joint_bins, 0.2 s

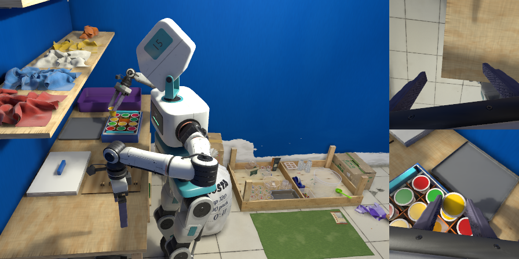R joints 117 126 -97 92 -76 83 -52, 276 -635 145, 57 19 -80, 33 -94 1, 55. L joints 131 72 -124 117 -77 90 -139, 379 350 162, 0 0 -100, 0 -100 0, 128. Torso joints 388. Base. Camera 462 1201 956, -35 -81 -47, -93 37 5

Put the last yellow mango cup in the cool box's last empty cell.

126 147 136 133 135 146 105 105 127 128 128 128 127 127 128 255 130 128 128 128
